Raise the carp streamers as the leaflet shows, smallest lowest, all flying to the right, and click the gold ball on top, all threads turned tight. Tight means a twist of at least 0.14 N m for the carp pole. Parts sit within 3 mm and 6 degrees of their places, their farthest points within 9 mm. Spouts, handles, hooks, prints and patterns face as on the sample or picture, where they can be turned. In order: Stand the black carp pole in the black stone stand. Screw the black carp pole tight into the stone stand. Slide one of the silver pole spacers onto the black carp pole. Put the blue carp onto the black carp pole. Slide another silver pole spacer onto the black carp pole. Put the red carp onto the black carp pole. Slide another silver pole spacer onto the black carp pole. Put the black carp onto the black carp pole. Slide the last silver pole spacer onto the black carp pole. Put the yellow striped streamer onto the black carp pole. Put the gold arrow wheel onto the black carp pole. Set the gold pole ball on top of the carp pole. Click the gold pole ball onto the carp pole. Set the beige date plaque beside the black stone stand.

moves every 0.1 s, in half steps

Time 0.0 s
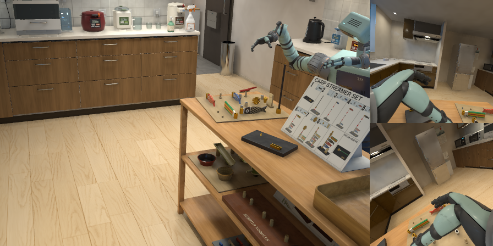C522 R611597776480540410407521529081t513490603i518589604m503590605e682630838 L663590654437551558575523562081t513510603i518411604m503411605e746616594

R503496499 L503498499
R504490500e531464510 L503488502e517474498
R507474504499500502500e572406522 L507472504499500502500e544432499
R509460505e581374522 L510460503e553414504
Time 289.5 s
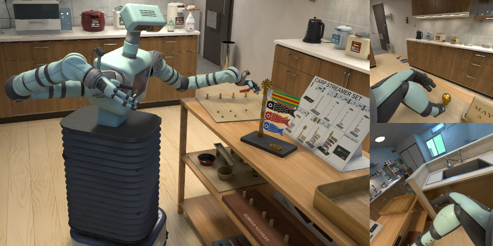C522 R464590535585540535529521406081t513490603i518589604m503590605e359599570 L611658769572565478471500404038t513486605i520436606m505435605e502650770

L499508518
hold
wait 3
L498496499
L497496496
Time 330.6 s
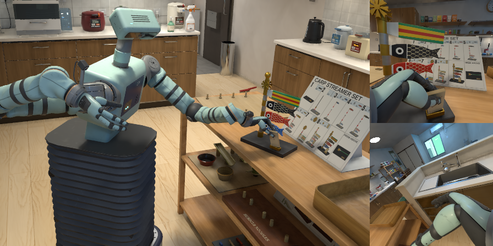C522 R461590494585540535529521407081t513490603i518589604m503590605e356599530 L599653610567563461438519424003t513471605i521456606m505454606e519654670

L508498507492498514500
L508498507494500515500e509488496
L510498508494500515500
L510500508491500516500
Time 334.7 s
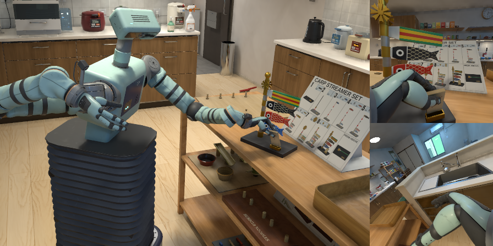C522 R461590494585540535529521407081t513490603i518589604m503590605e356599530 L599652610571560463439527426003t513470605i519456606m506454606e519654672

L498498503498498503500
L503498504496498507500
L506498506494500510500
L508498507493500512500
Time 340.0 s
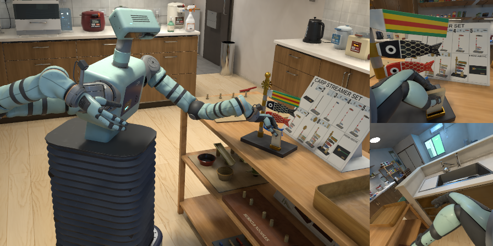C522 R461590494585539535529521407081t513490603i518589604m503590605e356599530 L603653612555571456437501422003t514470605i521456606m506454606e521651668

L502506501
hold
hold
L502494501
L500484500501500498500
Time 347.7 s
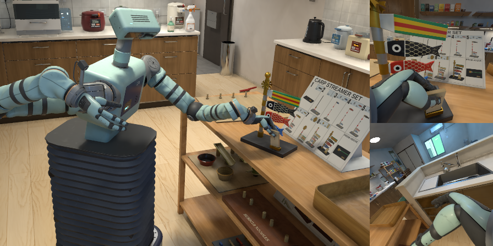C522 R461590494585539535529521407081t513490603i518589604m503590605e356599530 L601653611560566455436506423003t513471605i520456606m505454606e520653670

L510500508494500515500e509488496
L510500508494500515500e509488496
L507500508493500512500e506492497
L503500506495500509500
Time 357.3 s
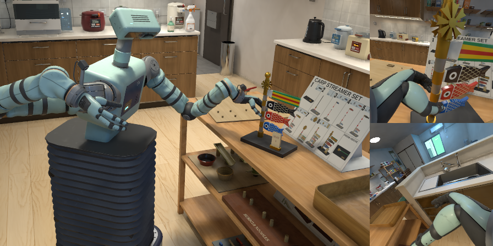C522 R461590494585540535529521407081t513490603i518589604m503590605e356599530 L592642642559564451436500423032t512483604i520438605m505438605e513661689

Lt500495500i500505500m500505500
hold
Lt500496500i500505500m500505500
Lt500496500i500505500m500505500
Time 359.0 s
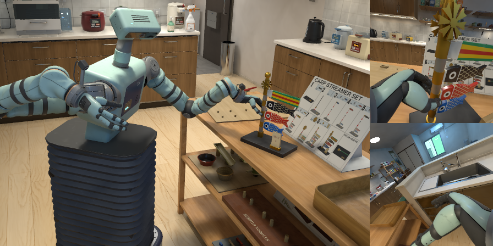C522 R462590494585540535529521407081t513490603i518589604m503590605e356599530 L593642642555564446430500429014t513474604i520448605m505447605e513659694

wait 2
Lt500493498i500504499m500504498
Lt500497500i500501500m500502500
Lt500501500i500499500m500499500
Lt500501500i500499500m500499500
L497498501t500502500i500498500m500498500
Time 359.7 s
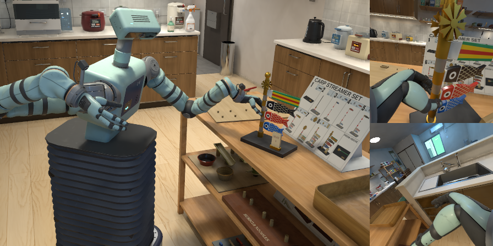C522 R461590494585540535529521407081t513490603i518589604m503590605e356599530 L592642642555564446430500429018t513476605i520446605m505445606e513659694

Lt500502500i500498500m500498500
Lt500503500i500496500m500496500
Li500497500
hold
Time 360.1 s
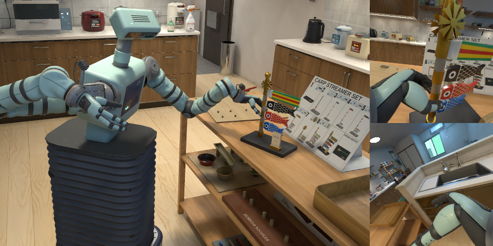C522 R461590494585540535529521407081t513490603i518589604m503590605e356599530 L592642642555564446430500429025t513479605i520442605m505441606e513660694

Lt500501500i500499500
L498496503t500502500i500498500m500499500
L492492510t500504500i500496500m500497500
L484486516
L475476525
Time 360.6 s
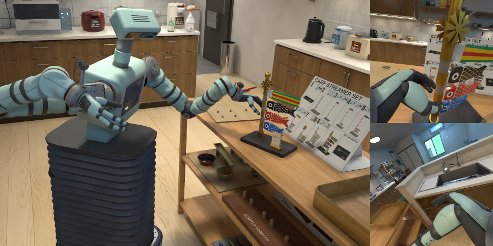C522 R462590494585540535529521407081t513490603i518589604m503590605e356599530 L590640644555564446430500429031t513482605i520439606m506439606e512660694

L468470533
L470476529
L479482521
Le500496509
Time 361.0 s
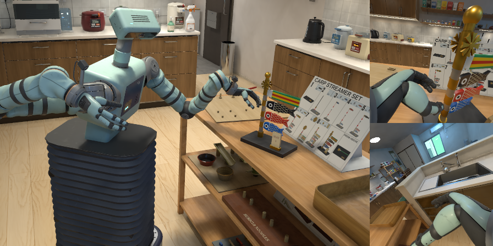C522 R461590494585539535529521407081t513490603i518589604m503590605e356599530 L585636649555564446430500429032t513483604i520438606m506438606e510662696

L498496503
hold
hold
L507490492
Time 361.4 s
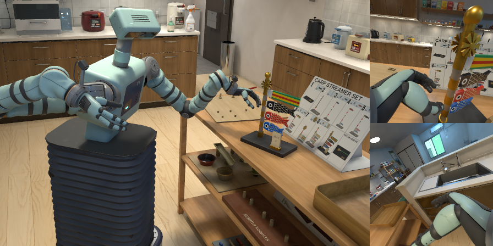C522 R462590494585540535529521407081t513490603i518589604m503590605e356599529 L585636649555564446430500429032t513483604i520438606m506438606e510661697

L516482484500496500500
L523474476502494501500
L525470471502494501500
L523474476500496500500
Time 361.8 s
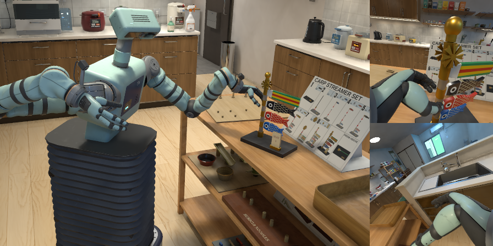C522 R462590494585540535529521407081t513490603i518589604m503590605e356599529 L591631643556565449433500426032t513483604i520438606m506438606e516657689

L515482485
hold
hold
L499496502t500496500i500504500m500504500
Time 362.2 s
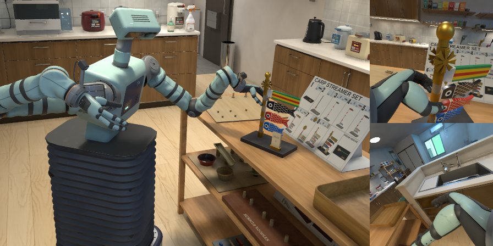C522 R461590494585540535529521407081t513490603i518589604m503590605e356599530 L592629642557565449433500426032t513483604i520438606m506438606e518655687

Lt500494500i500506500m500506500
Lt500494500i500506500m500506500
Lt500495500i500506500m500506500
Lt500496500i500506500m500506500
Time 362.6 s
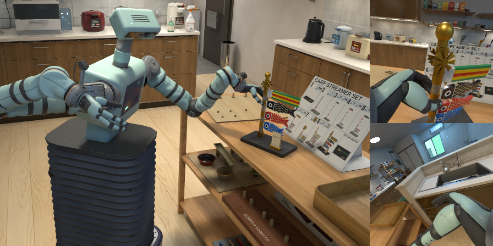C522 R462590494585540535529521407081t513490603i518589604m503590605e356599530 L592629642557565449433500426018t513476605i520446606m506445606e518655686

Lt500496500i500506500m500501500
Lt500499500i500502500m500502499
Lt500496499i499503499m500504498
Lt501492498i499505498m500506498
Lt501489496i499506497m499507497
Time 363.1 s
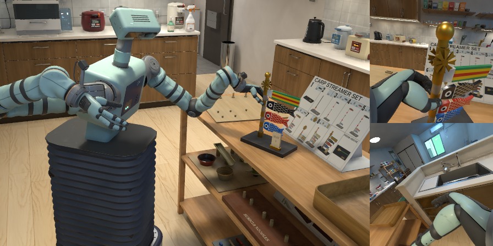C522 R462590494585540535529521407081t513490603i518589604m503590605e356599530 L592629642557565449433500426015t513475605i520448606m506447606e518655686

Lt501490497i499506498
L496496503500502500500
L496496503500506500500m500506498
L498496503498508499500
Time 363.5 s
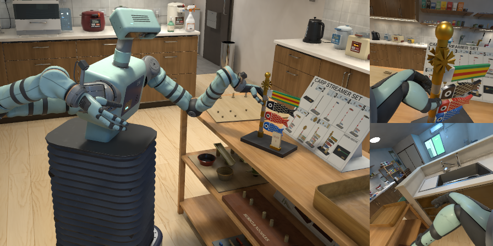C522 R462590494585540535529521407081t513490603i518589604m503590605e356599530 L592629642555565448431500428014t513474604i521448605m505447605e518655687

L498496503498508499500
L496496503500506500500
Lt500492497i499505498
Lt500490497
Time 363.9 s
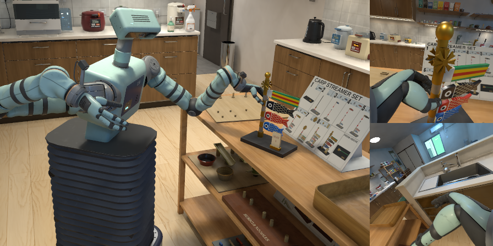C522 R462590494585540535529521407081t513490603i518589604m503590605e356599530 L592629642553565446429500430014t513474604i521448605m505447605e518655689

hold
Lt500493498i499504499m500505498
Lt500498500i500502500m500502500
Lt500501500i500499500m500499500
Lt500501500i500499500m500499500
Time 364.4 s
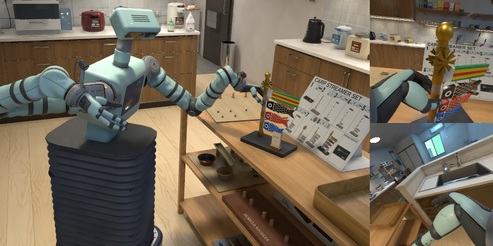C522 R462590494585540535529521407081t513490603i518589604m503590605e356599530 L592629642554565446429500430016t513475604i521447606m506446606e518655689

Lt500502500i500498500m500498500
Lt500503500i500498500m500498500
Lt500503500i500497500m500497500
hold
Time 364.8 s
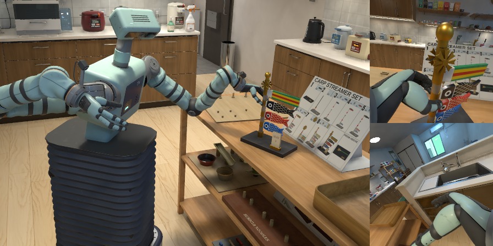C522 R461590494585540535529521407081t513490603i518589604m503590605e356599530 L592629642554565445429500430023t513478604i521443606m506442606e518655689

Li500497500
Lt500501500m500499499
L498496503t500502500m500499499
L492492510t500504500i499497499m500497499
L486486517i499497500m500497500e499500511
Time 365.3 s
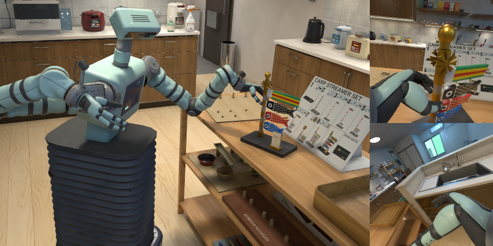C522 R462590494585540535529521407081t513490603i518589604m503590605e356599530 L591628643554564445429500430028t513481604i520440605m506440605e518655689

L474478527e499502511
L467470534i500499500
L472474530
L482482520
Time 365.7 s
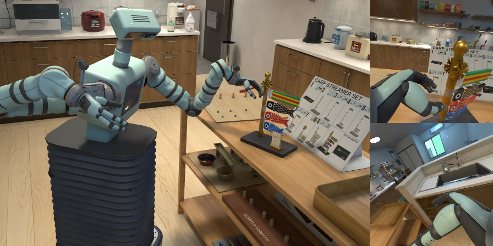C522 R461590494585540535529521407081t513490603i518589604m503590605e356599530 L586624649554564445429500430031t513482604i520438605m506438605e517656690

L491490509
hold
hold
L506490494500498500500
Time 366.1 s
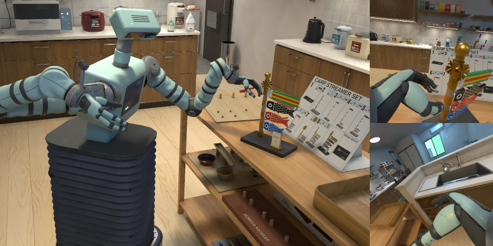C522 R462590494585540535529521407081t513490603i518589604m503590605e356599530 L585623649554565446429500430031t512482604i520438605m506438605e517656690

L515482485500496500500
L523476476500494500500
L527472472498492499500
L523476476
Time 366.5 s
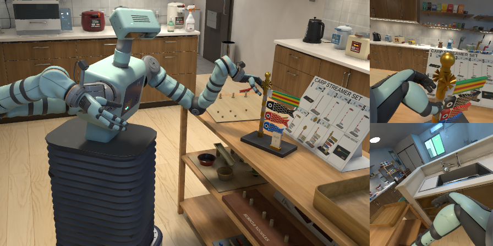C522 R462590494585540535529521407081t513490603i518589604m503590605e356599530 L591618643556564448432500427031t513483604i520438605m506438605e522651684

L515482485501498498500
L507488495
hold
hold
Lt500498500i500502500m500503500
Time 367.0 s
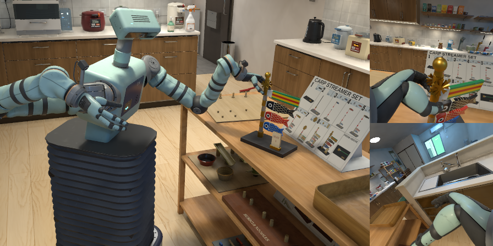C522 R461590494585540535529521407081t513490603i518589604m503590605e356599530 L592617642557564449432501426031t513483604i520438605m506438605e524649682

Lt500496500i500505500m500505500
Lt500496500
Lt500496500i500505500m500505500
Lt500497500i500505500m500505500
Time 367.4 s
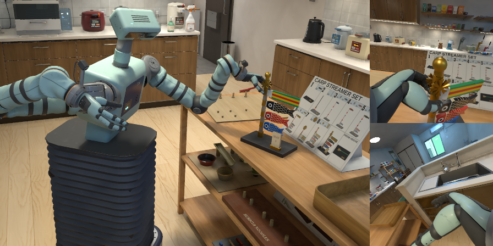C522 R461590494585540535529521407081t513490603i518589604m503590605e356599530 L592617642557564449432501426021t513478604i520444605m506444605e524649682

Lt500497500i500505500m500505500
Lt500496500i500505500m500503500
Li500505500m499500500
Lt500499500i500501500m500502499
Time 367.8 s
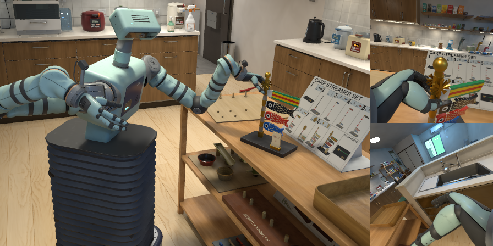C522 R462590494585540535529521407081t513490603i518589604m503590605e356599530 L592617642557564449432501426016t513476605i521448606m505446606e524649682

Lt500495499i499502499m500504499
Lt501491498i499504498m500506498
Lt501490497i499505498
Lt501489497i499507498m499507497
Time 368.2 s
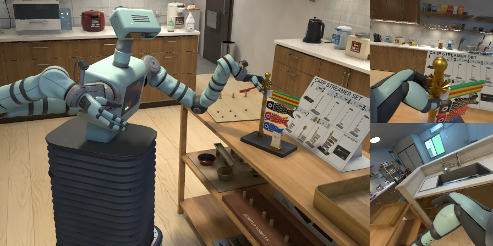C522 R462590494585540535529521407081t513490603i518589604m503590605e356599530 L593617642557564449432501426014t513475604i520448605m506447605e524649682

L496496503500504500500
L496496503500506500500e501496514
L498498503500506500500t500490497m500507498
L496496503498506499500
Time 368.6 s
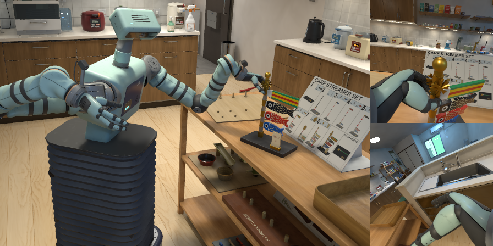C522 R462590494585540535529521407081t513490603i518589604m503590605e356599530 L593617642555564446430501429014t513475604i520448605m505448605e524648684

L496496503
hold
hold
hold
L497498501500498500500
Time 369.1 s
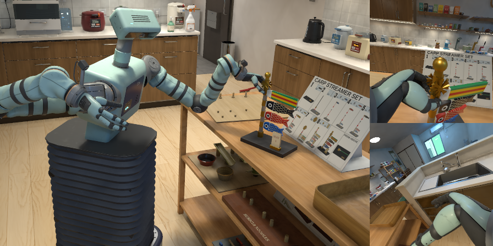C522 R462590494585540535529521407081t513490603i518589604m503590605e356599530 L592617642554564446429501430014t513475604i520448605m506448606e524649685

L497498501500496500500
L496496503500494500500
L496496503500494500500
L497496501500496500500
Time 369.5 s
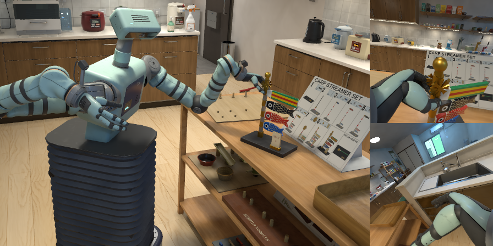C522 R462590494585540535529521407081t513490603i518589604m503590605e356599530 L592617642556564448432501427014t513475604i520448605m506447606e524649683

hold
hold
Lt500495499i499503499m500504499
Lt501500500i500501500m500501500
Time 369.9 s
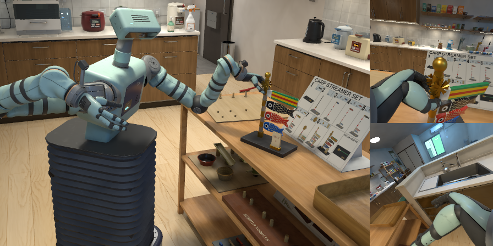C522 R462590494585540535529521407081t513490603i518589604m503590605e356599530 L592617642556564448432501427015t512475604i520448605m506447606e524649682

Lt500501500i500499500m500499500
Lt500502500i500498500m500498500
Lt500502500i500498500m500498500
Lt500503500i500497500m500497500
Lt500503500i500495500m500495499
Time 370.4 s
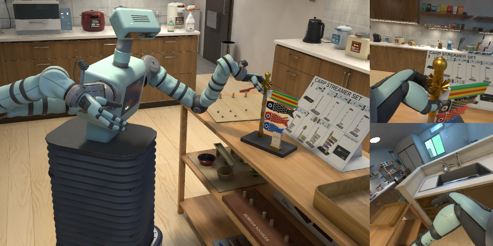C522 R461590494585540535529521407081t513490603i518589604m503590605e356599530 L592617642556564448432501427022t512478604i520445606m506443606e524649682

Lm500497499
Li500498500
L498498503
L494494506t500503500i500497500m499497500
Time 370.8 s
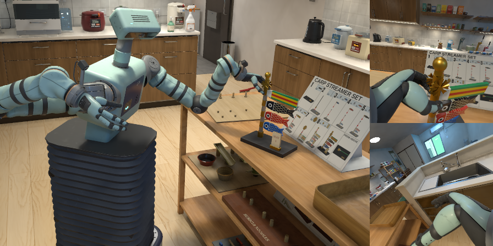C522 R461590494585540535529521407081t513490603i518589604m503590605e356599530 L592617642556564448432501427026t512480604i520441606m506441605e524649682

L489490512
L479482521m500498500
L469472531
L466472532
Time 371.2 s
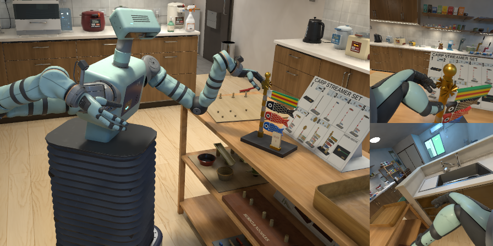C522 R461590494585540535529521407081t513490603i518589604m503590605e356599530 L587613647556564448432501427031t512482604i520438606m506439605e523650681

L475478525
L485486515e500498496
Le502498501
hold
hold
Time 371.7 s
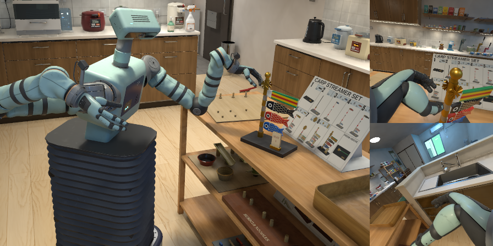C522 R461590494585540535529521407081t513490603i518589604m503590605e356599530 L585611649557564448432501427031t512482604i520438606m506439605e523650679

hold
L506504494
L518512485499502502500
L525518480499504502500
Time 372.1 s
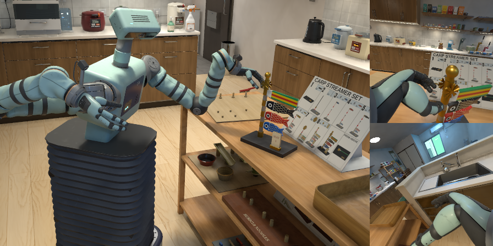C522 R461590494585540535529521407081t513490603i518589604m503590605e356599530 L587613646555565448431500427031t512482604i520438606m506439605e523650680

L527520476500504500500
L522518480498504499500
L516512488
L507504495e503494511
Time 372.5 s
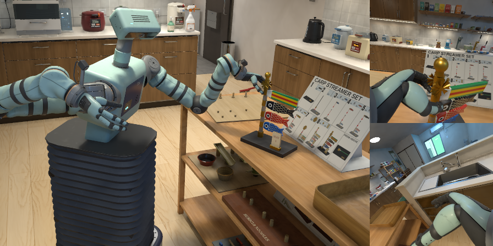C522 R462590494585540535529521407081t513490603i518589604m503590605e356599530 L592617642554564446430500429031t512482604i520438606m506439605e523649683

L500498500500500500500
hold
Lt500497500i500504500m500503500
Lt500495500i500507500m500506500
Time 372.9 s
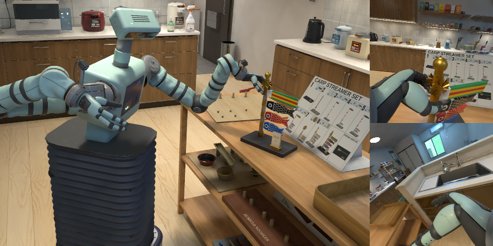C522 R461590494585540535529521407081t513490603i518589604m503590605e356599530 L592617642554564446430500429028t512481604i520440606m506440605e524648683

hold
Lt500496500i500507500m500506500
Lt500496500i500507500m500506500
Lt500496500i500507499m500506499
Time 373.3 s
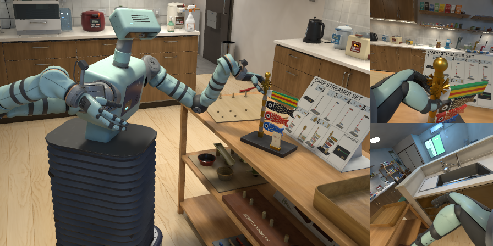C522 R462590494585540535529521407081t513490603i518589604m503590605e356599530 L592617642554564446430500429017t512476604i521448606m506446606e524648683

Lt500496500i499501499m500500499
Lt501497499i499504499m499502499
Lt501493498i499506498m499504498
Lt501490497i499509498m499507498
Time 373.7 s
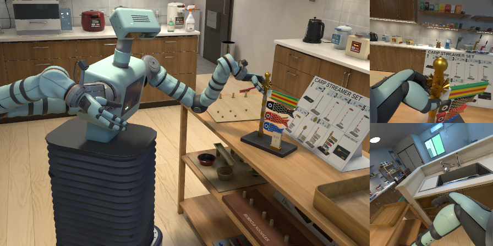C522 R462590494585540535529521407081t513490603i518589604m503590605e356599530 L592617642554564446430500429015t513475604i521448606m505447605e524648683

hold
L497496501500498500500m500506498
L497496501500496500500
L497496501500496500500
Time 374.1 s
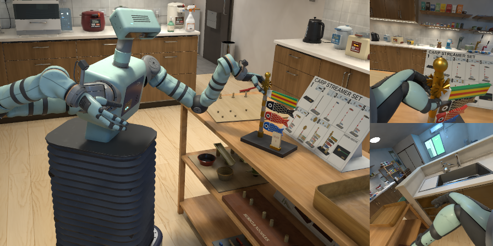C522 R462590494585540535529521407081t513490603i518589604m503590605e356599530 L592617642555565447431500427014t513475604i521449606m505448605e524648683

L496496500500496500500
hold
hold
L497496501500496500500
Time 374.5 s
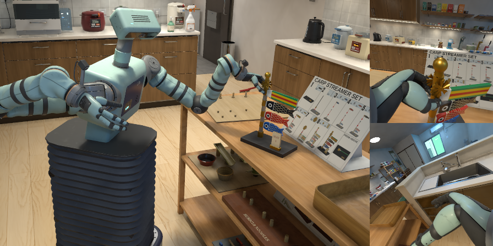C522 R462590494585540535529521407081t513490603i518589604m503590605e356599530 L592617642556565448433499426014t513475604i521449606m505448605e524648682

L496496500501492498500
L496496500501490498500
L497496501498492499500
hold
